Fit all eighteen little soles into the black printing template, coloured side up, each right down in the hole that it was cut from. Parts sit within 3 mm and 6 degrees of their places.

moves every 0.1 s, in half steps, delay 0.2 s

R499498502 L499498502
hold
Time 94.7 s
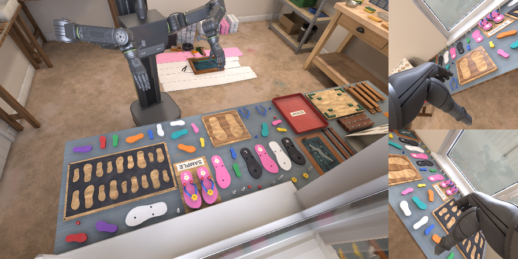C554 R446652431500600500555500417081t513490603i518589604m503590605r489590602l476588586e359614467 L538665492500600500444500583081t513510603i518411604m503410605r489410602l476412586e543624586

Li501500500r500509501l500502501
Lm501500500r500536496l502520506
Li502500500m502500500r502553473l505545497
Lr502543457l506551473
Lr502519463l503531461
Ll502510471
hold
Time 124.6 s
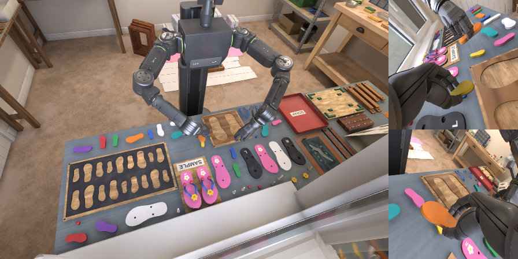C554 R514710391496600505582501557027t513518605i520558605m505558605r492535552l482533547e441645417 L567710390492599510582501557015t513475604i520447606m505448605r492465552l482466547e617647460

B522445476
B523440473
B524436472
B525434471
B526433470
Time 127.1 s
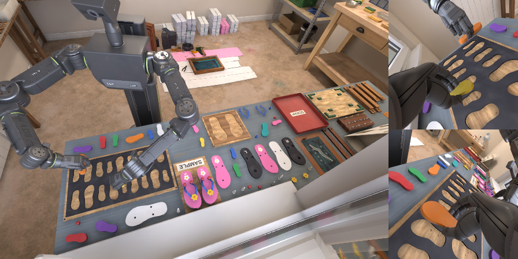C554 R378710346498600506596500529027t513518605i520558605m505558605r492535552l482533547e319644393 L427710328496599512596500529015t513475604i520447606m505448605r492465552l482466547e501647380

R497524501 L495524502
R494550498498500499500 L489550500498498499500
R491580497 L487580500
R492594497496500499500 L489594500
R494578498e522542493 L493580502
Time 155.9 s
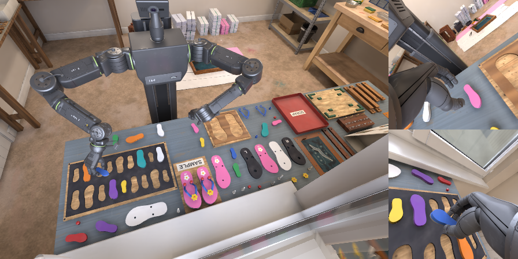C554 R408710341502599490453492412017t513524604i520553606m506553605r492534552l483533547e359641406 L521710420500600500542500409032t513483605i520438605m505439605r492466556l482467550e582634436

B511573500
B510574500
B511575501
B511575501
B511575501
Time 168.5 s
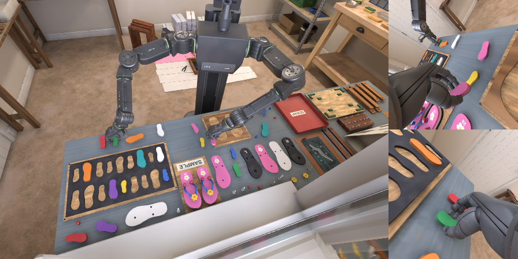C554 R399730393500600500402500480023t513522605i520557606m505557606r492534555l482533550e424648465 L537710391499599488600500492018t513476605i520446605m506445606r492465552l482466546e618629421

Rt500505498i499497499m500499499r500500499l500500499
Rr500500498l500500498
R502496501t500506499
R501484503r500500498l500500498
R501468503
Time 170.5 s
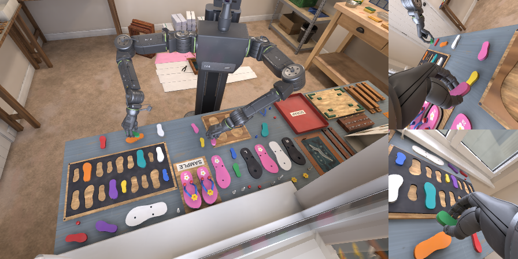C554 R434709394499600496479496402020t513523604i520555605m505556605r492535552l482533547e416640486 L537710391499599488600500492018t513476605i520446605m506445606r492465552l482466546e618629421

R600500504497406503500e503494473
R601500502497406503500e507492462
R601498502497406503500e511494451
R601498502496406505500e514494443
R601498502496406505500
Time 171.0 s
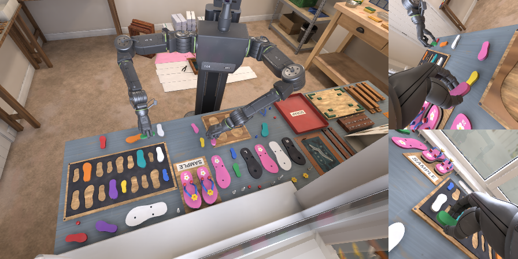C554 R454709394499600494544495410020t513523604i520555605m505556605r492535552l482533547e417639481 L537710391499599488600500492018t513476605i520446605m506445606r492465552l482466546e618629421

R601498502496406505500
R601498502498406506500
R603498503498406506500
R599498503498408506500
R582498504498424506500
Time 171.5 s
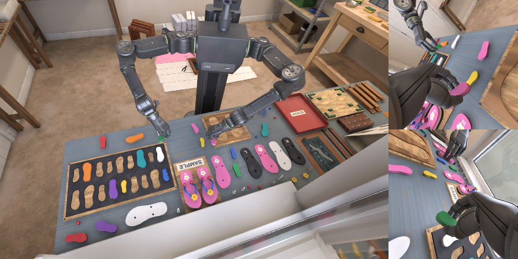C554 R474709394499600492590497457020t513523604i520555605m505556605r492535552l482533547e422640468 L537710391499599488600500492018t513476605i520446605m506445606r492465552l482466546e618629421

R560498504499444504500
R535498504499468502500
hold
R506498502
R504498501
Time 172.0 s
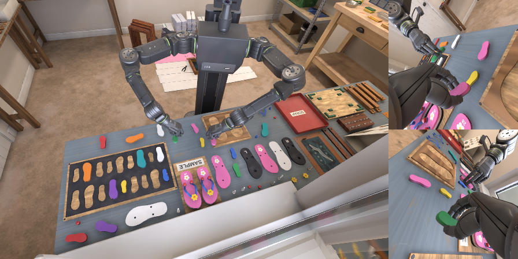C554 R486709394500600491600500494020t513523604i520555605m505556605r492535552l482533547e427642458 L537710391499599488600500492018t513476605i520446605m506445606r492465552l482466546e618629421

Re505496493
hold
hold
hold
B500499500
B502494502
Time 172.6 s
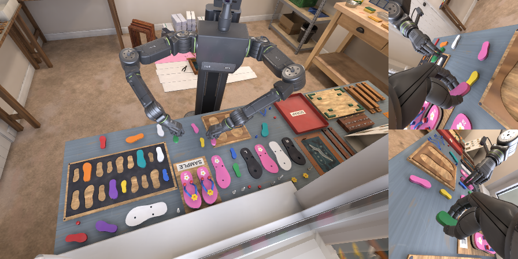C554 R486709394500600491600499494020t513523604i520555605m505556605r492535552l482533547e427642458 L537710391499599488600500492018t513476605i520446605m506445606r492465552l482466546e618629421

B504487505
B507479508
B509472509
B511466511
B513460514
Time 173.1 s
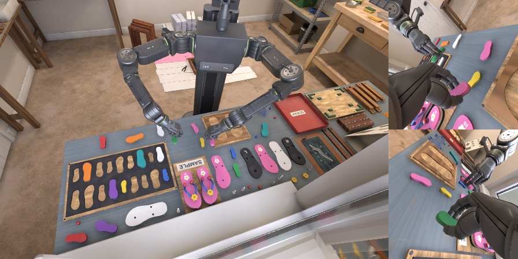C554 R482709392500600491600500496020t513523604i520555605m505556605r492535552l482533547e420642453 L533710390499599488600500494018t513476605i520446605m506445606r492465552l482466546e612629420

B515455517
B516450518
B518445520
B520440521
B521437523
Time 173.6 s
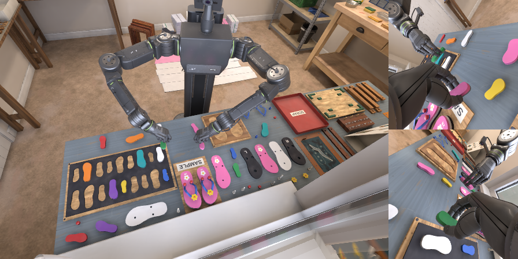C554 R466709382500600491600500501020t513523604i520555605m505556605r492535552l482533547e400642439 L516710383500599488600500499018t513476605i520446605m506445606r492465552l482466546e593629417

B521435523
B522433524
L501498503 B523431525
B524430525
B523431525
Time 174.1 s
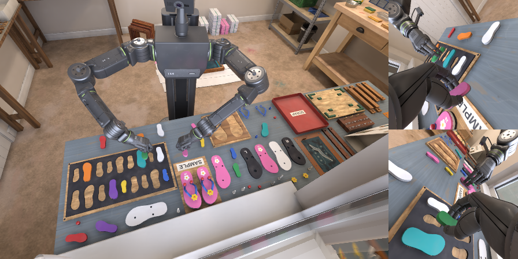C554 R443709366501600491600500510020t513523604i520555605m505556605r492535552l482533547e372642416 L493710371501599488600500508018t513476605i520446605m506445606r492465552l482466546e566629412

B523432524
B522433524
B521435523
B520439522
B519443520
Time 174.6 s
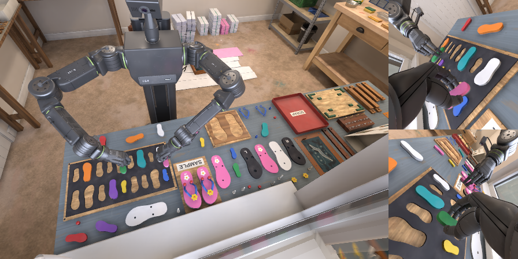C554 R420709346502600491598499519020t513523604i520555605m505556605r492535552l482533547e346642391 L470710355502599488599500517018t513476605i520446605m506445606r492465552l482466546e539629403

B518447519
B516451518
B514457516
B512463513
B510469511
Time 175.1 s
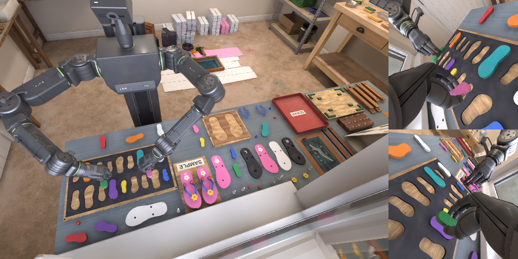C554 R404709329503600491597499526020t513523604i520555605m505556605r492535552l482533547e327641369 L453710342503599488597500524018t513476605i520446605m506445606r492465552l482466546e520629395

B508475509
B505482506
B503490503
hold
hold
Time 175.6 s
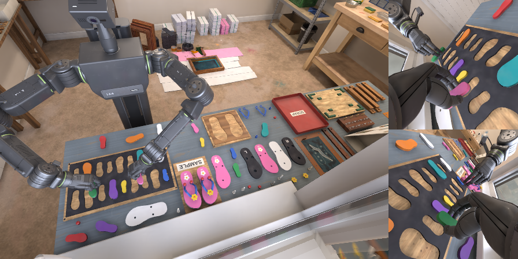C554 R397709321503600491596499529020t513523604i520555605m505556605r492535552l482533547e320641361 L445710336503599489596500527018t513476605i520446605m506445606r492465552l482466546e512629392

hold
Rt502504499m500499500
hold
hold
hold
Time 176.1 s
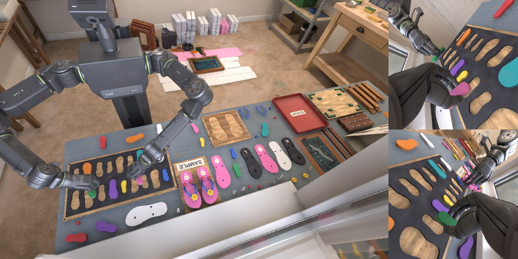C554 R397709321503600491596500529020t513523604i520555605m505556605r492535552l482533547e320642360 L445710336503599488596500527018t513476605i520446605m506445606r492465552l482466546e511629391

hold
R505508504 L508524507
R508520507 L513550511
R513540511 L519582513
R519552513497500501500t500504500 L519594513
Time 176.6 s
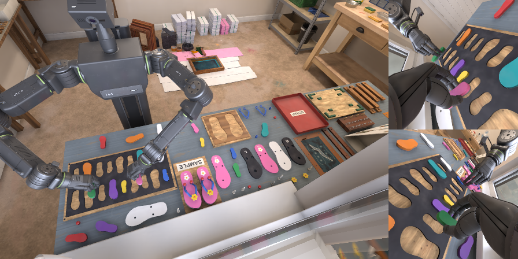C554 R397710321503600491596499529020t514523604i520555605m505556605r492535552l482533547e320642360 L445711336503599488596500527018t513476605i520446605m506445606r492465552l482466546e511631391

R517554512 L513578511498500499500e497556497
R513548511 L507552509e493532495
R508530507 L502524507
L497510508
R503504503 L497504509504500501500
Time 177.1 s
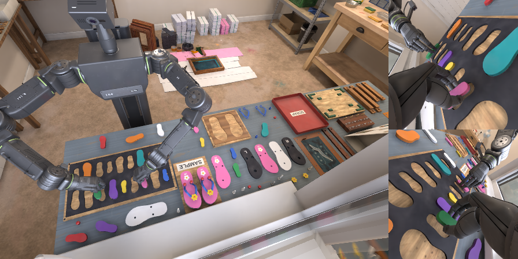C554 R399720323503600491596500529020t514523605i520555605m505556605r492535552l482533547e323646358 L448727337503599488596500527018t513476605i520446605m506445606r492465552l482466546e511640391

R501500503 L499502510508500503500
L500502506513500505500
L502504501515500505500t500497499i500501500
L501504498513502505500t500499500m500501500
L501502498511500504500t501501500i500499500m500499500
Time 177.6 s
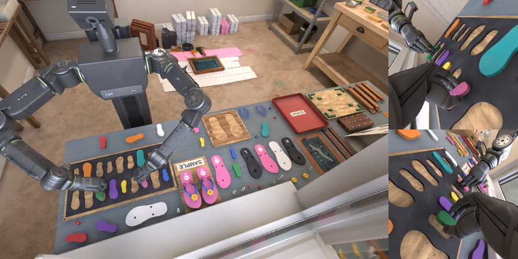C554 R400721323503599490596500529020t514523605i520555605m505556605r492535552l482533547e323647358 L448728339502600493596500527018t512476605i520446605m506445606r492465552l482466546e511643391

Rt499504499 Lt501501500m500498500
L502498501t500502500i500498500m500498500
L502482501500500500500t500503500i500497500m500497500
L504458501500498500500
L516420504500490500500t500506500i500494500m500494500r500500501l500500501e521436512
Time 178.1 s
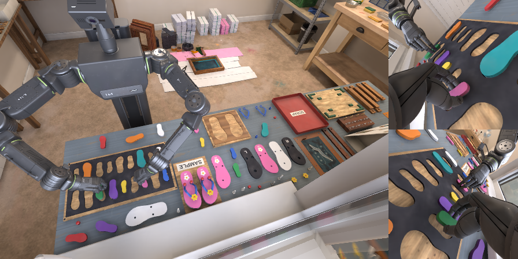C554 R400721323503599490596500529020t513523605i520555605m505556605r492535552l482533547e323647358 L448728338500600499596500527021t512478605i520444606m506444606r492465552l482466546e511645391

L536396506500476500500t500504500r500500502
L568404512498452499500r500501503l500500501
L593432514500432500500m500499500l500500501e543396552
L593464514500432500500l500500501e529412544
L580484514500442500500r500500501l500500501e511430529
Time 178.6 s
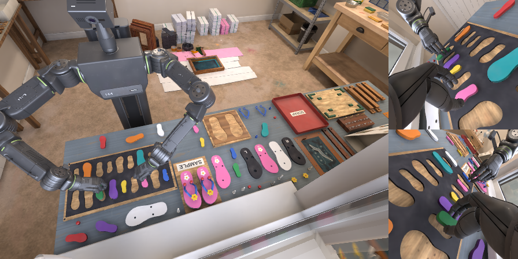C554 R400721323503599490596500529020t512523605i520555605m505556605r492535552l482533547e323646358 L453714338501600498593500538033t512483605i520438606m506437606r492466554l482466547e516632395

L564494510500452500500l500500501e491432514
L560498511500456500500e493448513
L567500514502448501500l500501501e536502541
L584500515502436501500e582564578
L605500516499422502500e602604607
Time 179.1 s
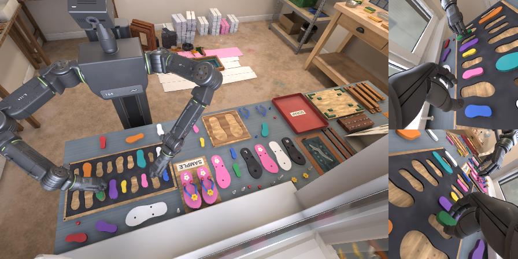C554 R400721323503599490596500529020t512523605i520555605m505556605r492535552l482533547e323647358 L471710341501600498567500574033t512484605i520438606m506437606r492466555l482466549e520616403

Rt501504499 L624498515496412499500e586598609
L631496515496408499500
L628496516499406497500
L626498515498406499500
L626498517498408499500
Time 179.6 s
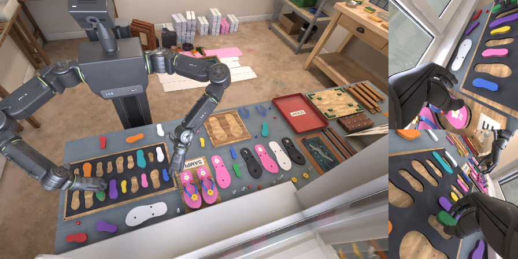C554 R400721323503599490596500529020t513523605i520555605m505556605r492535552l482533547e323647358 L493710344501600499517501599033t512484605i520438606m506437606r492466555l482467550e537632423

L626500517498408499500e511514529
L626500517500408500500e506504519
L624500517500408500500e502504505
L624498517501408498500e499502497
L624498517501408498500e497500490
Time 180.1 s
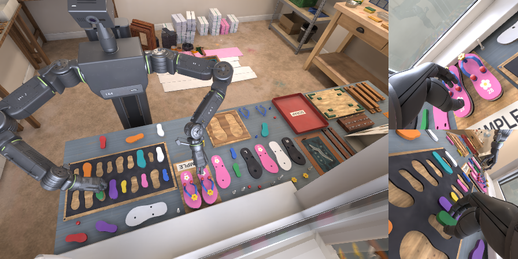C554 R400721323503599490596500529020t513523605i520555605m505556605r492535552l482533547e323647358 L519710347501600499453501588033t512484605i520438606m506437606r492466555l482467550e540636431

L624498517501408498500
L622500516500408500500e490498473
L622500516500408500500e488498464
L622506516500410500500
L622514516500410500500
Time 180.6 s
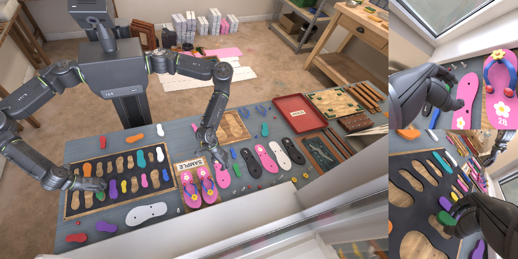C554 R400721323503599490596500529020t513523605i520555605m505556605r492535552l482533547e323647358 L545710350500600500409500541033t512484605i520438606m506437606r492466555l482467550e539636428

L607528515500418500500
L585540511500434500500
L555538507500458500500
L527526503501478498500
hold
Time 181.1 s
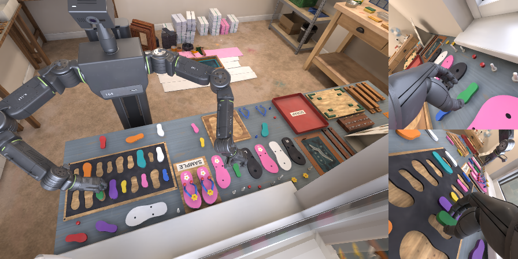C554 R400721323503599490596500529020t513523605i520555605m505556605r492535552l482533547e323647358 L568715353500600500401500485033t512484605i520438606m506437606r492466555l482467550e535641419

hold
hold
hold
hold
hold
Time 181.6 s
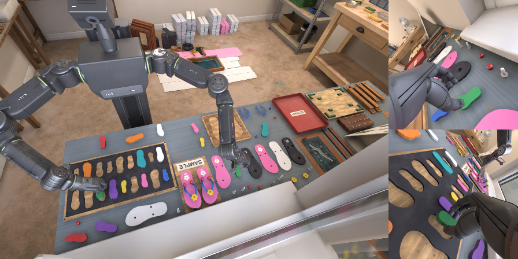C554 R400721323503599490596500529020t513523605i520555605m505556605r492535552l482533547e323647358 L570717353500600500402500479033t512484605i520438606m506437606r492466555l482467550e534642417

hold
R497498501 L498496499
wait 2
L497498501
hold
R499500502
R499502502 L499502502
R499518502 L499514502
R499532502499502497500 L498528499497500501500
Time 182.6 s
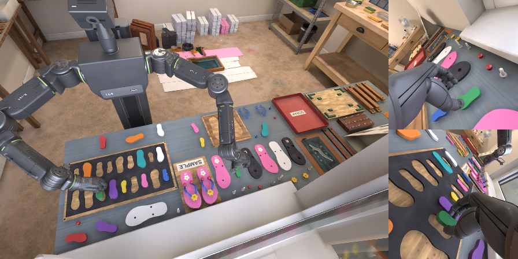C554 R400721323503599490596500529020t513523605i520555605m505556605r492535552l482533547e323647358 L570717353500600500402500479033t512484605i520438606m506437606r492466555l482467550e534642417

R499536502 L498544499
R497528501498502499500 L498554499
R496518505 L498554499500502500500e483530477
R497510508 L497548501t500496500i500504500m500504500e483524477
R497506509504500501500 L497534501t500494500i500506500m500506500
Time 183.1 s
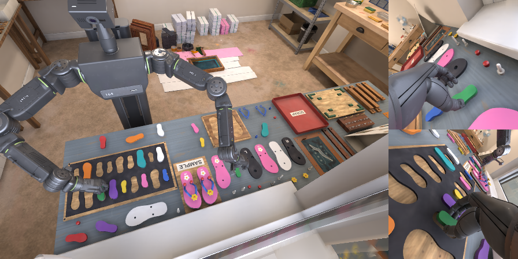C554 R400727323503599490596500528020t513523605i520555605m505556605r492535552l482533547e324650358 L570725352500600500402500479033t512484605i520438606m506437606r492466555l482467550e532647414

R497504509508500503500 L499522502i500506500m500506500
R498502506511500504500 L499512502t500495500i500506500m500506500
R500502500514500503500t501503499i500498500 Lt501500500m500506500
R501502498514500503500t501501500i500499500m500499500 Lt501496499i499502499m499502499
R501502496509500503500t500499500i500501500m500501500 Lr500500498l501500499
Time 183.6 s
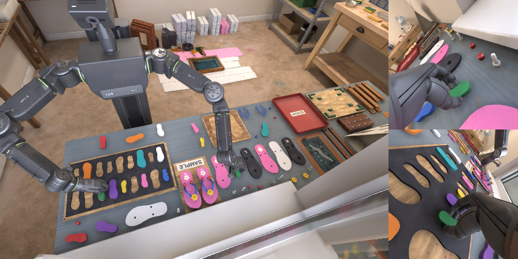C554 R399728324502600494596500528020t513523605i520555605m505556605r492535552l482533547e325651358 L570731352500600500402500479022t512479605i520444606m506444606r492466555l482467550e530649412

R501502498506500502500t500499500i500502500m500502500 Ll501500498
R500498500t500498500i500502500m500503500 L499496502m500501499r500500498
R500482500t500497500i500503500m500503500e501486496 L499484502t500496499r500500498
R500458500500502500500t500496500 L499468502
R498420495500508500500t500492500i500507500m500506500r500500501l500500501 L499444502
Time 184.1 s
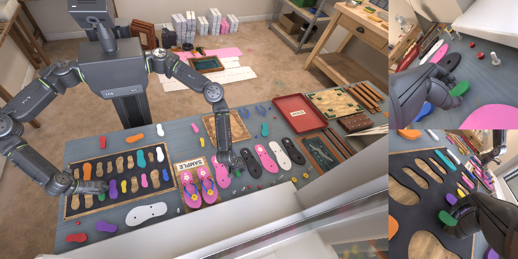C554 R399728324500600500596500528023t513522604i520557605m505558605r492535552l482533547e327651357 L569731352500600500402500479021t513478604i520444605m505444605r492466553l482467548e530649412

R494396487500516500500r500500502 L495422502
R489404473500530500500l500500501 L480406503500510500500
R485432459500544500500r500499502l501500502 L458400504500524500500
R484464450500554500500r500499502e487474506 L421422508498548499500e533444563
R481484446500558500500e492476504 L386450510498568499500t499497500i500502500r500499499l500499499
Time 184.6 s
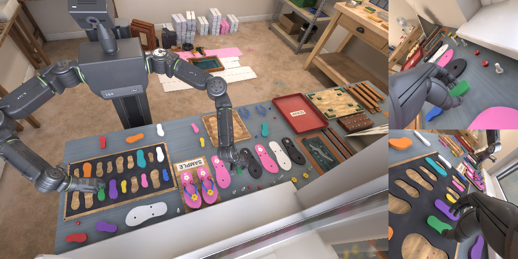C554 R399714321500600499598500520038t513514604i520564605m505564605r492535553l482533548e323644358 L569720352500600500402500480021t513478604i520444605m505444605r492466552l482467548e533643416

R482494445498558499500 L361478514498584499500
R481498446498558499500 L352492515498590499500
R484500445498558499500 L348498516498592499500
R484498445500558500500 L348500516498592499500e509498535
R484500445500558500500 L348502516498592499500e505496521
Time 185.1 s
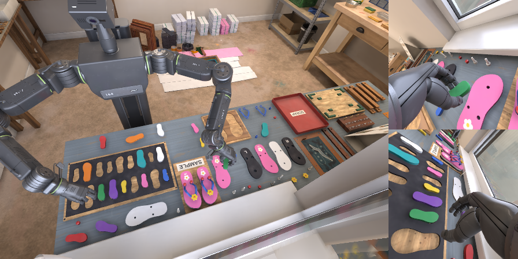C554 R395710309500600500597500477039t513513604i520565605m505565605r492534555l483533550e321638359 L544709354501600498405502532021t512478605i520444605m505444605r492465551l482466547e540635432

R482498445498558499500 L349502514498592499500
R481498446498558499500 L349502514500592500500
R481498446498558499500e519486488 L348502516501592498500
R482498445500560500500e522494487 L348500516499592497500
R482500445499560502500e524500485 L348500516499592497500e494512475
